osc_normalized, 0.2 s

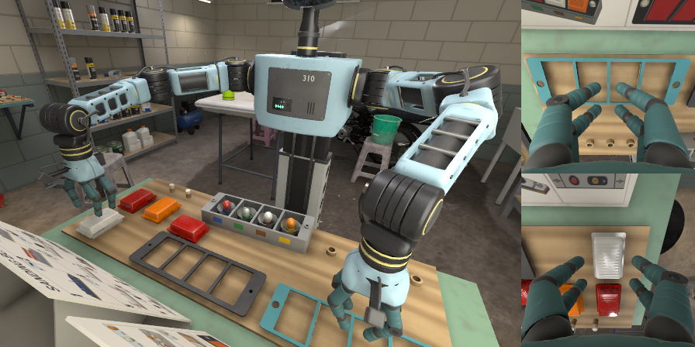R 585 -366 84, 0 0 -100, 1 -100 0, 63, tips 19 -40 131, 19 40 131, -19 40 131, -19 -40 131. L 587 288 84, 0 0 -100, 0 -100 0, 19, tips 19 18 132, 19 -17 131, -19 -17 131, -19 18 132. Base. Camera 878 236 464, -81 -37 -47, -43 90 4

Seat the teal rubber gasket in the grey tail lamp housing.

[0.000, 0.000, 0.000, 0.000, 0.000, 0.000, -0.14, 0.000, 0.000, 0.000, 0.000, 0.000, 0.000, 0.000, 0.000, 0.000, 0.000, 0.000, 0.000, -0.004, -0.008, -0.129, 0.000, 0.000, 0.000, 0.66, 0.000, 0.000, 0.000, 0.000, 0.000, 0.000, 0.000, 0.000, 0.000, 0.000, 0.000, 0.000, 0.000, 0.000, 0.000]
